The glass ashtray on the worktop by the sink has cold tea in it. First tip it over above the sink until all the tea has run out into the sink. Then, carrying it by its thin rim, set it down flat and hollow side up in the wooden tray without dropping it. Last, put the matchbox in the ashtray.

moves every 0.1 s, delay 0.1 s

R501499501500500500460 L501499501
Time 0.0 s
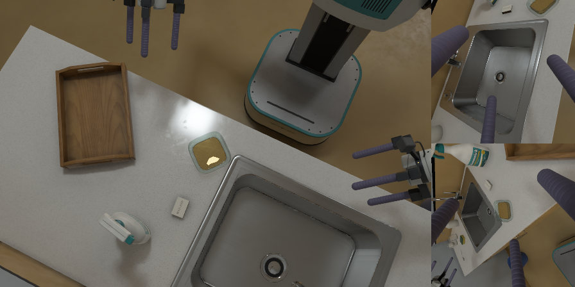C577 R459724361487566426416533543116e475725497 L583723279418555484500528596116e724684331

R503501499501500501460
R505504495502499502460
R510509489505498505460
R515515482509497508460
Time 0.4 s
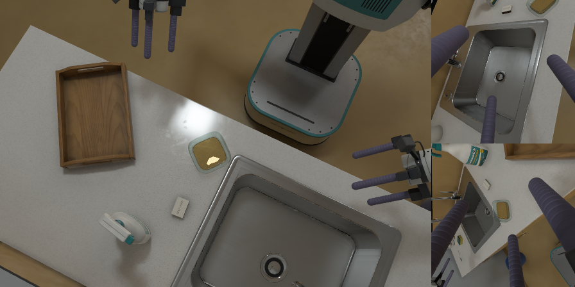C577 R461726360487567427415530543078e474724496 L583723279418555484500528596116e724684331

R519519476511495509460
R521522473513495510470
R521523473513495511500
R521522473512495511500
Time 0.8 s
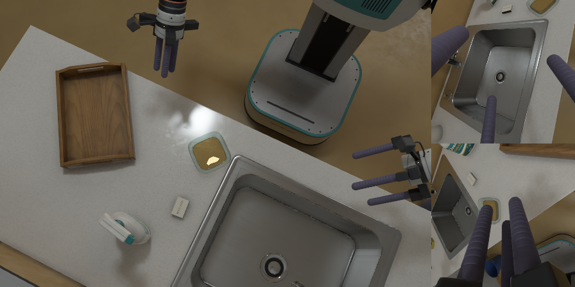C577 R469736348481577439409509540028e466712483 L583723278418555484500528596116e724684331

R520521474512495511500
R520520476512495510500
R520520476512495510500e494476442
R519520476512496510500
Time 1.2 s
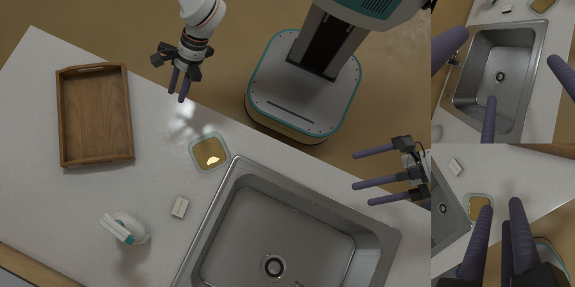C577 R476744338473583451406490534028e460698461 L583723278418555484500528596116e724684331

R519522476511496510500
R518527477511495510500
R517534479510496509500
R512536484507497506500
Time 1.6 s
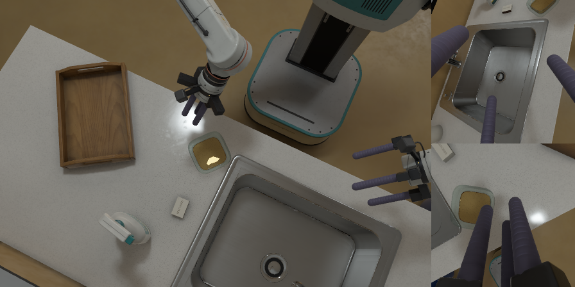C577 R485758325461586466408467522028e461689435 L583723278418555484500528596116e724684331

R507533491504498503500
R503524498502499501500
R500514501
R500505502
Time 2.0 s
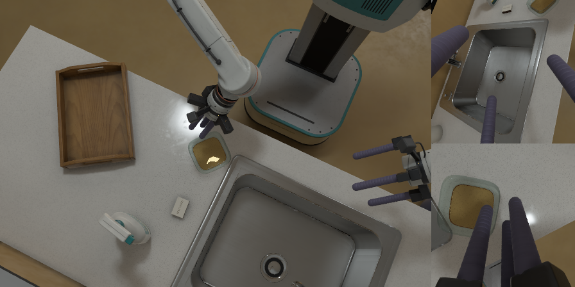C577 R488770321458586471409462518028e464690421 L583723278418555484500528596116e724684331

R500501502499500500500
R500499501
hold
hold
hold
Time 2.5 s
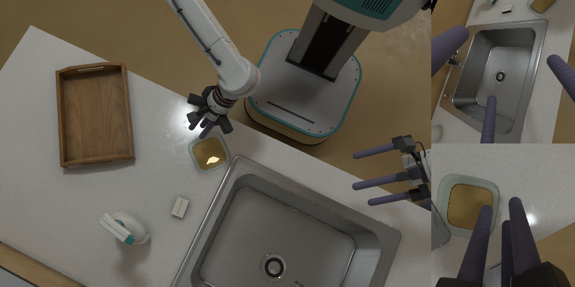C577 R488772321458586470409462518028e464691421 L583723278418555484500528596116e724684331

hold
R500498502
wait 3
R500500501
R500501501
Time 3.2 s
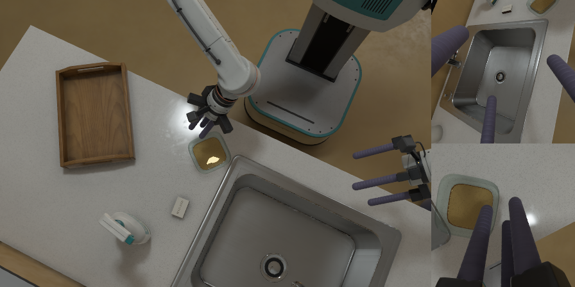C577 R488771322458586470409462518028e464690421 L583723278418555484500528596116e724684331

R501502500
R501502500
R501503500
R501504500
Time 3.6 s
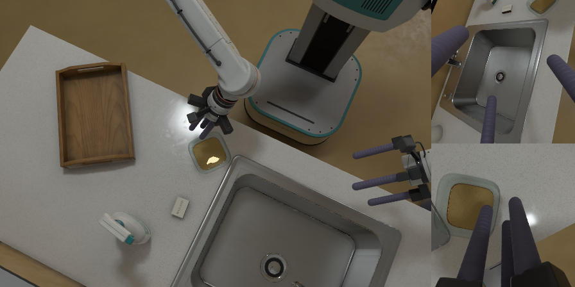C577 R488773321458586470409462518028e464691420 L583723278418555484500528596116e724684331

R501504499
R501504499
R501504500
R500504500
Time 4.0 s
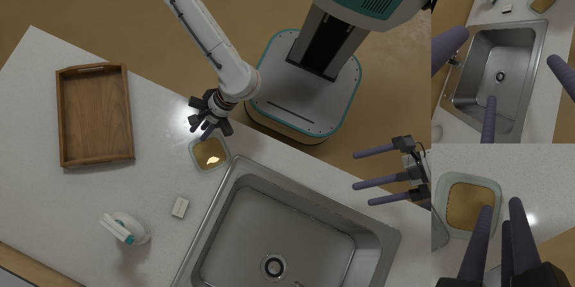C577 R489775320458586470409462518028e464692419 L583723278418555484500528596116e724684331

R500504500
R501505500
R501505500
R500504500
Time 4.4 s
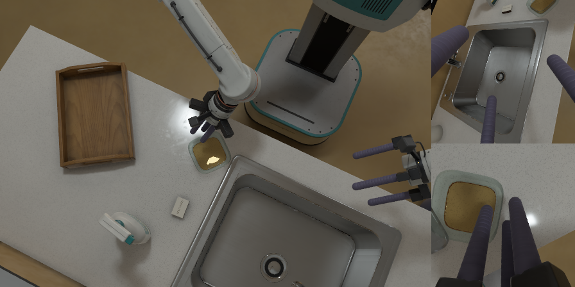C577 R489777320458586470409462518028e464693418 L583723278418555484500528596116e724684331

R500504501
R500504501
R500504501
R500504500
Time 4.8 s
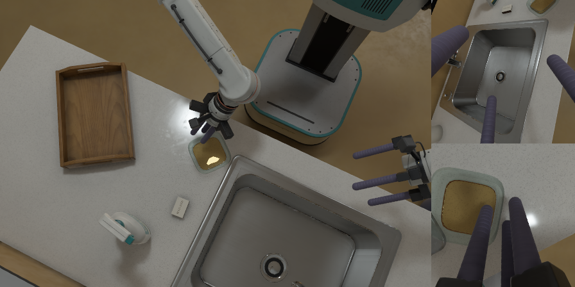C577 R489779320458586470409462518028e464693417 L583723278418555484500528596116e724684331

R500505500
R501505501
R501504501
R501504501
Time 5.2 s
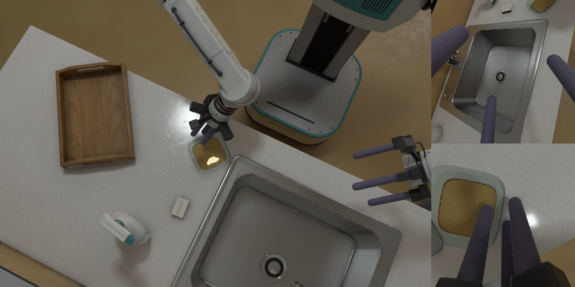C577 R489782319458586470409462518028e464695416 L583723278418555484500528596116e724684331

R500504501
R500503500
R500502500
R501502501
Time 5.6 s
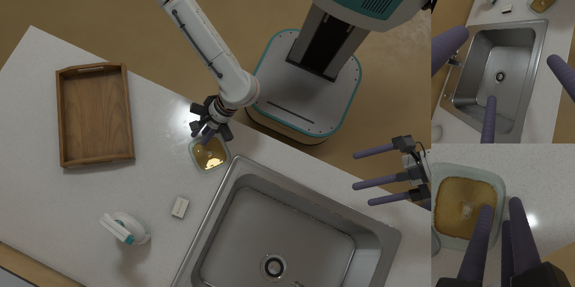C577 R489784319458586470409462518028e464695415 L583723278418555484500528596116e724684331

R501502501
hold
R500499501
hold
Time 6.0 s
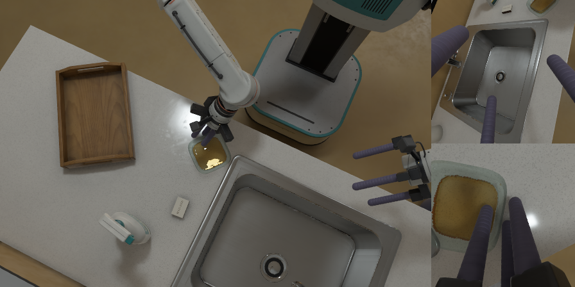C577 R489785319458586470409462518028e465696415 L583723278418555484500528596116e724684331

hold
R500499501500499500494
hold
R500499501500500500490
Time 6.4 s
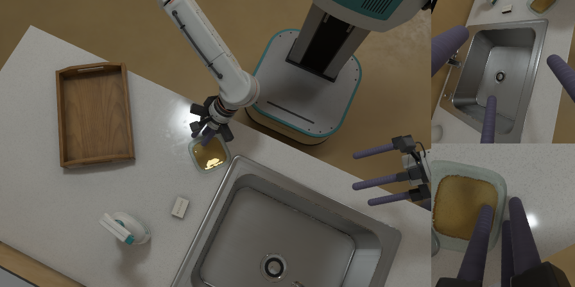C577 R489785319458586470409462517023e464696415 L583723278418555484500528596116e724684331

R500499500
R500499500500500501496
hold
R501499500499500500495
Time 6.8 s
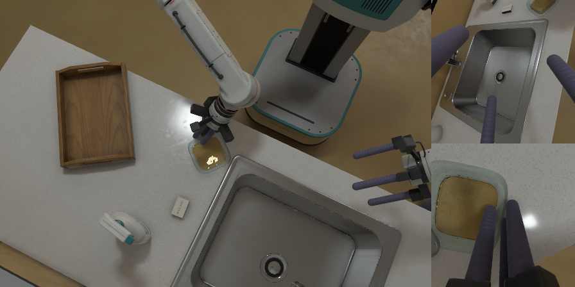C577 R489785319458586470409461517017e465696415 L583723278418555484500528596116e724684331

R501499500499500500490
hold
R500499501
R500497501
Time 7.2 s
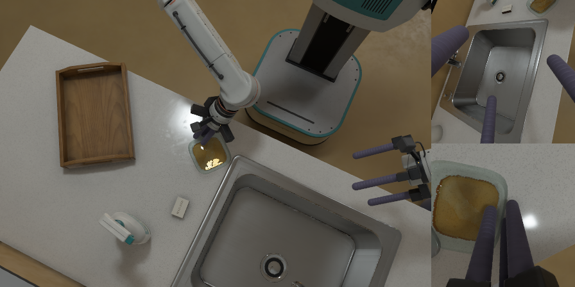C577 R490785319458585470409461517017e465696414 L583723278418555484500528596116e724684331

R500495501
R500490501
R501485501
R501482500e500496502
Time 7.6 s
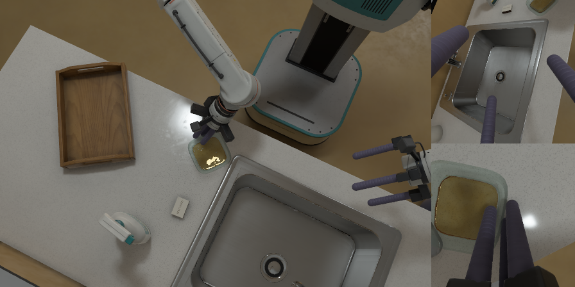C577 R489782319458585470410461517017e465695415 L583723278418555484500528596116e724684332

R502479499e500496502
R502481498
R502485499
R501489499
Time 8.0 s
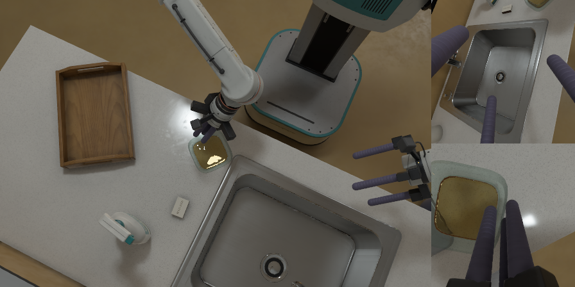C577 R490775318458585470410461517017e465692416 L583723278418555484500528596116e724684332

R501493500
hold
R500497501
hold
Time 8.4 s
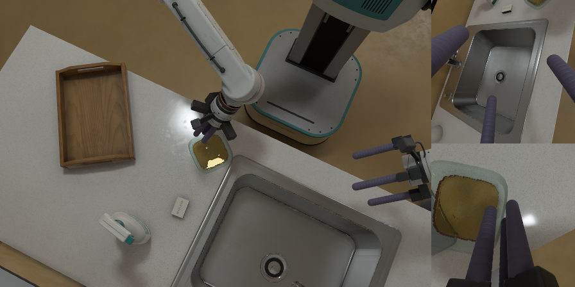C577 R490773317458585470410461517017e465691416 L583723278418555484500528596116e724684331

hold
hold
hold
R501498499499499499500
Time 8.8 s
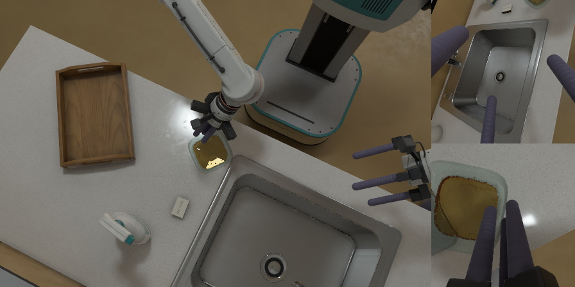C577 R490773317458585470410461517017e465691416 L583723278418555484500528596116e724684331

R501498495499497499500
R502497490499495500500
R502497485499494500500
R502497479499491500500
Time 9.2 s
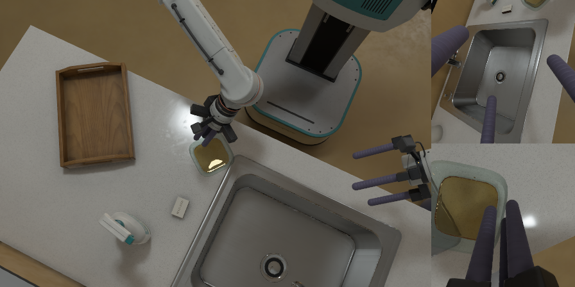C577 R491772315459586468409461513017e465691415 L583723278418555484500528596116e724684332

R503496475499489500500
R504496472499488499500
R504495471498487499500
R503495471498487500500
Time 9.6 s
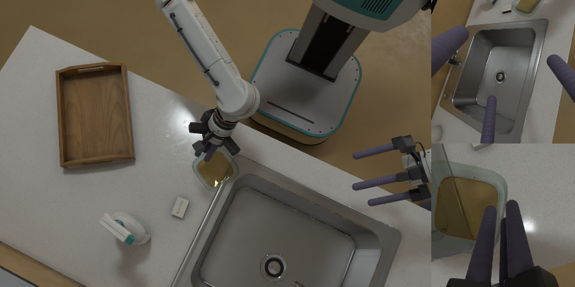C577 R492772303465586462408462499017e467692410 L583723278418555484500528596116e724684332

R504495471499487500500
R504495470499487500500
R504495470498487500500
R504495471499487500500
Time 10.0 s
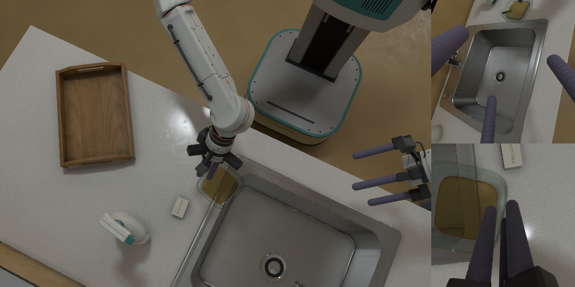C577 R493771288474586455410461478017e469693404 L583723278418555484500528596116e724684332

R504494471499487501500
R505492471499488503500
R506490472499488505500
R507487471499488508500
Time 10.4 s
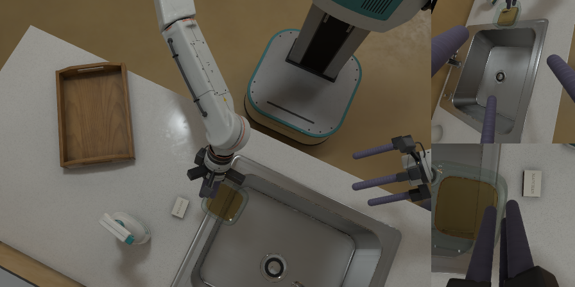C577 R496769274480585451418458461017e473694397 L583723278418555484500528596116e724684332

R508485471499489511500
R509482473499491514500
R509481477499492515500e523493474
R510480480499492516500
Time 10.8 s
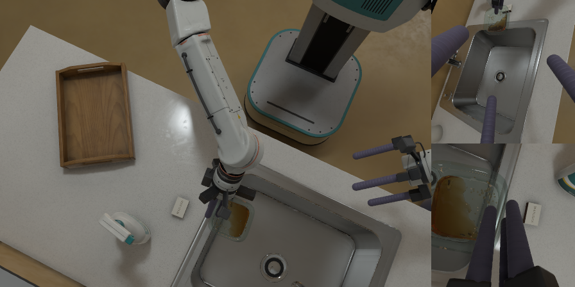C577 R499763261473581447435444449017e482691387 L583723278418555484500528596116e724684332

R509481483498492516500
R509481485497493515500
R509481487497493515500
R509482489497492516500
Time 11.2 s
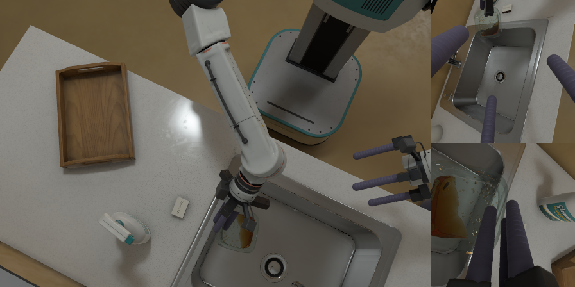C577 R503755252460571442457430444017e491686379 L583723278418555484500528596116e724684332

R509482491497492516500
R510484493496492515500
R510485495495492515500
R510487497495493515500
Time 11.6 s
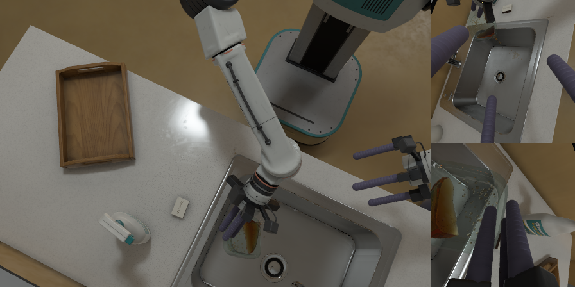C577 R508748248452557433483419444017e498681375 L583723278418555484500528596116e724684332

R510488497495493515500
R511491499495492515500
R511493500494492515500
R512494502493493515500
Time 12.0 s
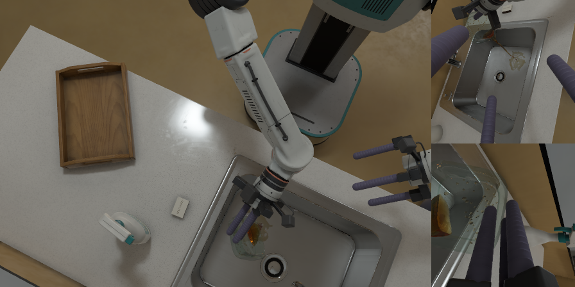C577 R513744246449539423510414450017e502677374 L583723278418555484500528596116e724684332

R512495503493493515500
R512495504493492514500
R512496504492492514500
R513497506491493514500e510505492
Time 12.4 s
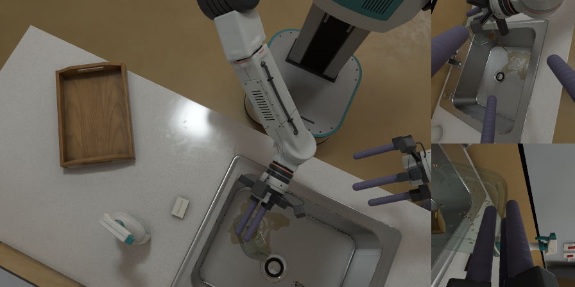C577 R518743247452519414535414462017e507675372 L583723278418555484500528596116e724684332

R513498507491493514500
R512499507491492514500
R512500508490492513500
R511501509490493513500
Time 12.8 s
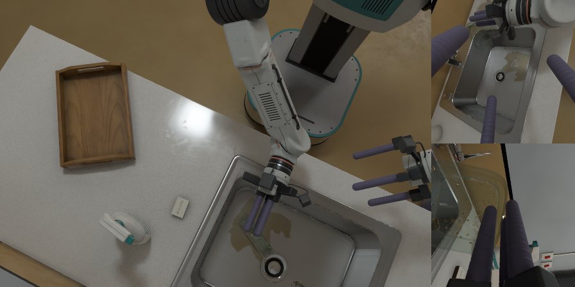C577 R524743249461497408556420479017e512675369 L583723278418555484500528596116e724684332

R511501509490493512500
R510501508491494510500
R508501507493495508500
R505500506495497506500
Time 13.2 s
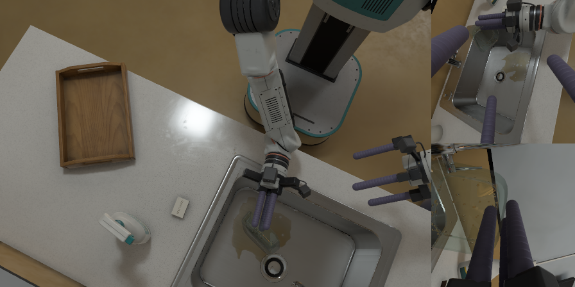C577 R529744252473478406570429496017e519678365 L583723278418555484500528596116e724684332

R502499504497498504500
hold
R499498502
hold
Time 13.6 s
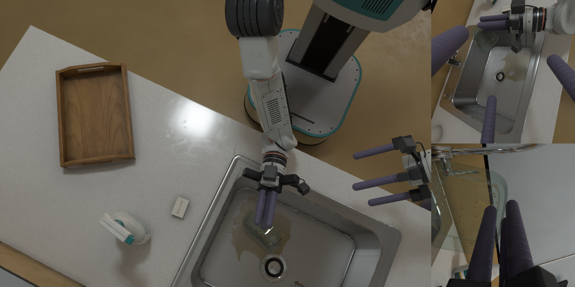C577 R530745253477474406574433500017e521679363 L583723278418555484500528596116e724684332

hold
hold
hold
R497497500501502498500
